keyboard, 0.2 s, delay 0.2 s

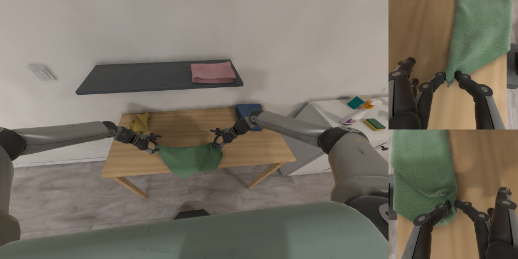R 138 713 444, -54 84 6, -2 -8 100, 1, tips 0 -10 146, 23 88 141, 0 9 148, -23 78 145. L -233 712 406, 53 84 14, 14 8 -99, 0, tips 0 10 146, 23 -78 145, 0 -8 148, -23 -78 145. Base. Head -6 52. Camera 765, 0 79 61, 100 0 0

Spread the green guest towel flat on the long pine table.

R> f3 w5 x1 L> a1 f3 w5
